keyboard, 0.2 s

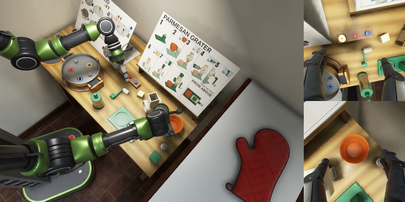R 166 857 310, 41 91 6, 15 0 -99, 125, tips 0 -72 146, 12 71 147, -12 71 147. L -79 833 575, 9 100 -2, 50 -6 -86, 126, tips 0 75 145, 12 -74 147, -12 -74 147. Camera 961, 9 90 43, 100 -10 0

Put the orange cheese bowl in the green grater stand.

R> d2 f3 w1
